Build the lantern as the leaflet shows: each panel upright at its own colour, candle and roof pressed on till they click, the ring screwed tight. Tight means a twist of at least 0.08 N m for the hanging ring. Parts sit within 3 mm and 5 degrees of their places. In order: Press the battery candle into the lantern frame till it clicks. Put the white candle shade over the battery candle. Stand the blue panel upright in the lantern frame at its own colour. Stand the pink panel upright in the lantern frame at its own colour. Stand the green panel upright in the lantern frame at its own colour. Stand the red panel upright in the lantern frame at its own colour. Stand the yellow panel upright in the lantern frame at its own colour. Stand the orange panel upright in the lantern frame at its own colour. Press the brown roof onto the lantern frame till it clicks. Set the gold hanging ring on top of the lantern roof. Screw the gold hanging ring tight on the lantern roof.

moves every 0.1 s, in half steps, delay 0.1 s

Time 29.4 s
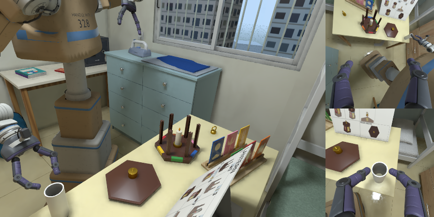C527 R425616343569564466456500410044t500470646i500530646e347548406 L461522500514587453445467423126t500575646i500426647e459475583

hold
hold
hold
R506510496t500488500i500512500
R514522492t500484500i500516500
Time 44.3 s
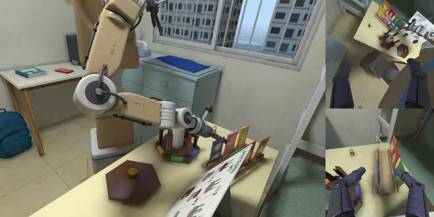C527 R563608401573552544554496416068t500457646i500542646e463551351 L495522509530587461477467408126t500575646i500426647e463475586

R518518514500498500500
R522526516500498502500t500505500i500495500
R520532516t500505500i500495500
R514532512t500502500
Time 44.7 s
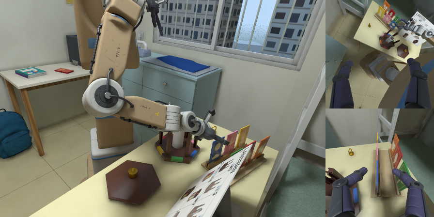C527 R567613404572553545555497417059t500463646i500537646e467554353 L496522509530587461477467408126t500575646i500426647e463475586

R508528508t500511498i500483497
R504518502t500505500i500493499
R500512502t500514497i500481495
Rt500496501i500507501
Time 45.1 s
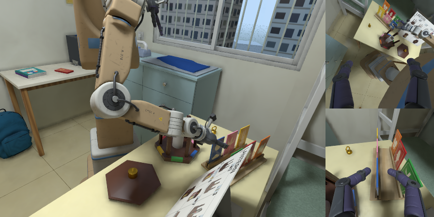C527 R569619405572553545555497416039t500471645i500526645e470557357 L496522509530587461477467408126t500575646i500426647e463475586

Ri500509502
hold
hold
hold
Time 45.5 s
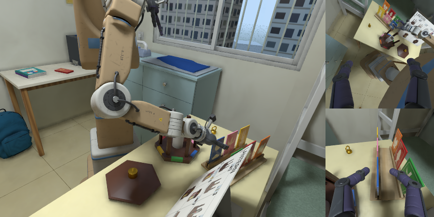C527 R569619405572553545555497416049t500467646i500532646e471558357 L496522509530587461477467408126t500575646i500426647e463475586

hold
hold
R500496500
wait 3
Rt500505500i500495500
hold
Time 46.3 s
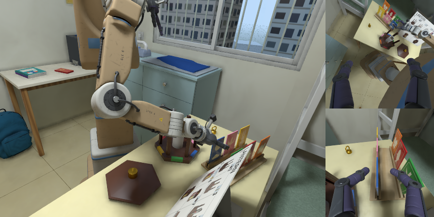C527 R569619405572553545555497416050t500467646i500533647e471558357 L496522509530587461477467408126t500575646i500426647e463475586

Ri500495500
Rt500504500i500495500
Rt500504500i500495500
Rt500504500i500495500
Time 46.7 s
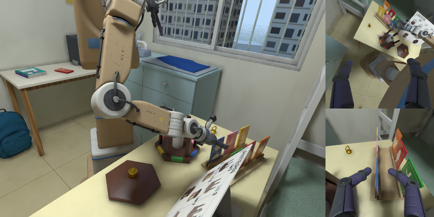C527 R569619405572553545555497416038t500473646i500527647e471558357 L496522509530587461477467408126t500575646i500426647e463475586

Rt500504500i500495500
Rt500504500i500495500
Rt500504500i500495500
Rt500504500i500495500
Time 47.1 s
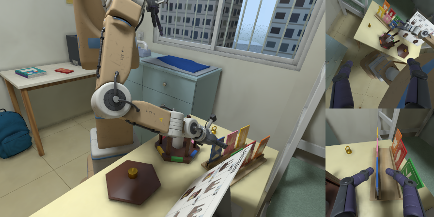C527 R569619405572553545555497416027t500478646i500521647e471558357 L496522509530587461477467408126t500575646i500426647e463475586

Rt500504500i500495500
Rt500504500i500495500
Rt500504500i500495500
Rt500504500i500495500
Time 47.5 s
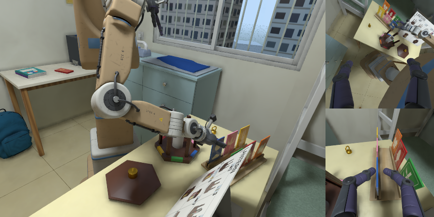C527 R569619405572553545555497416016t500483646i500515647e471558357 L496522509530587461477467408126t500575646i500426647e463475586

Rt500504500i500495500
Rt500504500i500495500
Rt500504500i500495500
Rt500504500i500495500
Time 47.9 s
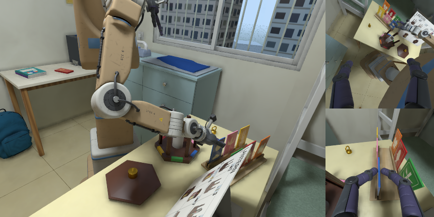C527 R569619405572553545555497416005t500488646i500510647e471558357 L496522509530587461477467408126t500575646i500426647e463475586

Rt500504500i500495500
Rt500504498i500493497
Rt500513493i500479488
Rt500522487i500468478
R498490502t500524485i500465475
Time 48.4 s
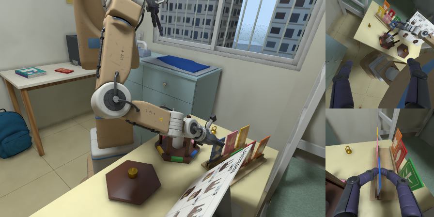C527 R569619405572553545555497416000t500491645i500506646e471558357 L496522509530587461477467408126t500575646i500426647e463475586

R498476502t500524486
R498454500i500466476
R498430500t500523487
R498412500
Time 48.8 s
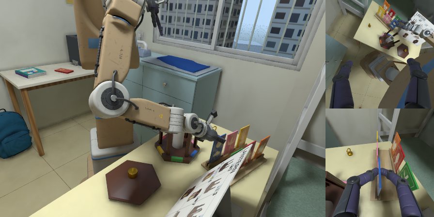C527 R569613405572553545555497416000t500492645i500506646e470556356 L496522509530587461477467408126t500575646i500426647e463475586

R498404502
R498404502
R496408502e514462460
R488416508500494500500
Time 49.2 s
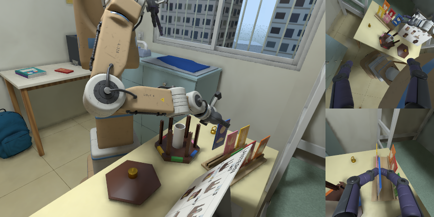C527 R569594405572553545555497416000t500492645i500506646e469550349 L496522509530587461477467408126t500575646i500426647e463475586

R472430516500486500500
R452452528500480500500
R432472539500472500500
R420484545500466500500
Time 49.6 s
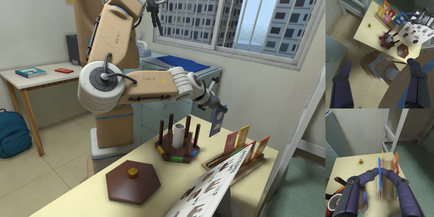C527 R562582410566554552563497422000t500492645i500506646e470542341 L496522509530587461477467408126t500575646i500426647e463475586

R420490543500466500500
R436492535502472500500
R454494526502480500500
R474496514500488500500
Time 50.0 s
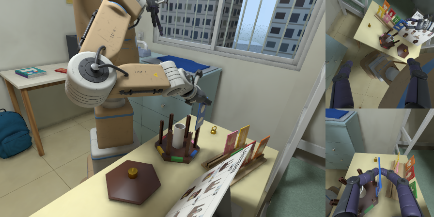C527 R547580418554554565578497438000t500492645i500506646e466537338 L496522509530587461477467408126t500575646i500426647e463475586

R488498506
hold
hold
hold
R494500498504502498500
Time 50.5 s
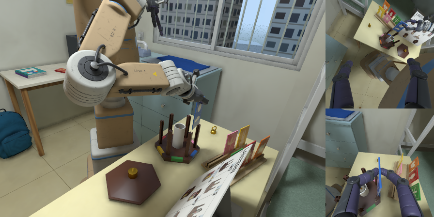C527 R545580419552554567580497440000t500492645i500506646e466536337 L496522509530587461477467408126t500575646i500426647e463475586

R492502496506502494500
R490504494508504494500
R492506494508504494500
R494508496
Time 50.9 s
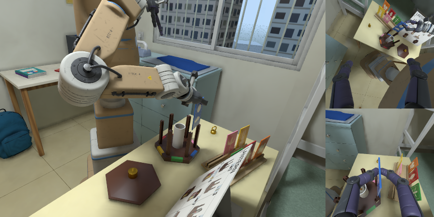C527 R544581418554550568579497439000t500492645i500506646e461537339 L496522509530587461477467408126t500575646i500426647e463475586

R496508500
R496508498
R496504496
R498504500496500500500
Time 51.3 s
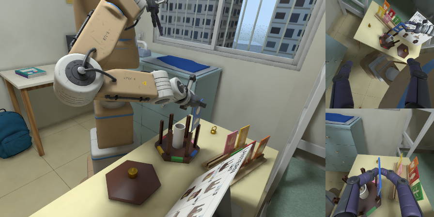C527 R544583417555548568579497438000t500492645i500506646e459539340 L496522509530587461477467408126t500575646i500426647e463475586

R500506506494500502500
R500504506
R500500502498500502500
hold
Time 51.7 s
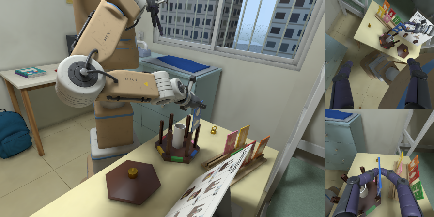C527 R544585418555550567579496438000t500492645i500506646e460539341 L496522509530587461477467408126t500575646i500426647e463475586

hold
R498510504498500502500
R500526506496500502500
R502550506496500502500
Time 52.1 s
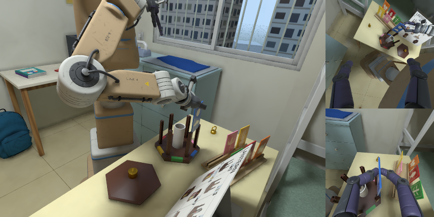C527 R544586418554551567579497438000t500492645i500506646e461540341 L496522509530587461477467408126t500575646i500426647e463475586

R500572504496500502500
R498586502
R496592500
R496582500
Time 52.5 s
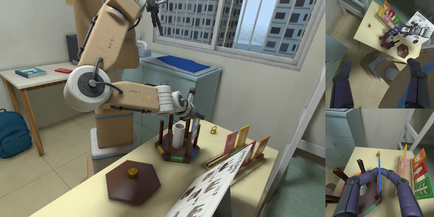C527 R545600419554553566579496439000t500492645i500506646e461546346 L496522509530587461477467408126t500575646i500426647e463475586

R496568500
R498544500
R498522500
hold
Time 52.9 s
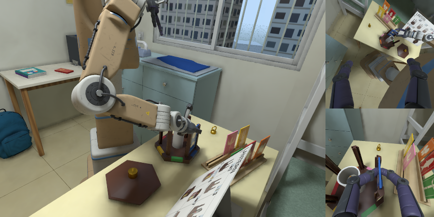C527 R545615419554553566579496439000t500492645i500506646e462552352 L496522509530587461477467408126t500575646i500426647e463475586

hold
R498498500
hold
Rt500517491i500473483
Rt500506497i500490495
Rt500499500i500501500
Rt500497500i500503500
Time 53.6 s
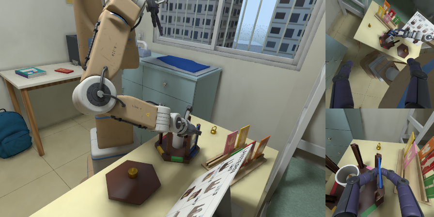C527 R545616419554553565579496439000t500491645i500506646e462552352 L496522509530587461477467408126t500575646i500426647e463475586

Rt500495500i500504500
Rt500485501i500516500
Rt500487501
Rt500493500i500511500
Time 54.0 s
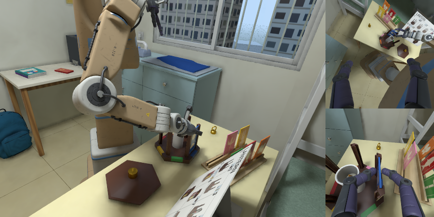C527 R545616419554554565579496439019t500481646i500516646e462553352 L496522509530587461477467408126t500575646i500426647e463475586

Rt500499500i500504500
hold
R498494500
R498482500
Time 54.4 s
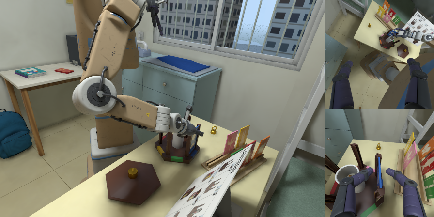C527 R545616419554553565579496439029t500477646i500523646e462553352 L496522509530587461477467408126t500575646i500426647e463475586

R498466500
R498440500
R504422500500502500500
R524434500500506502500
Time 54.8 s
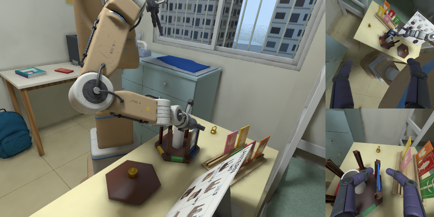C527 R545607419554554565579496438029t500477646i500523646e461550349 L496522509530587461477467408126t500575646i500426647e463475586

R548460496498512504500
R574490495494518504500
R586510493492522506500
R592518493494526506500
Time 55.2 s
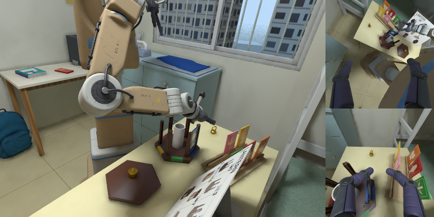C527 R557602418558557558572496431029t500477646i500523646e467550349 L496522509530587461477467408126t500575646i500426647e463475586

R594518493494526508500e570530537
R586516495492524506500e568524537
R574514493492520506500
R552510495496516504500
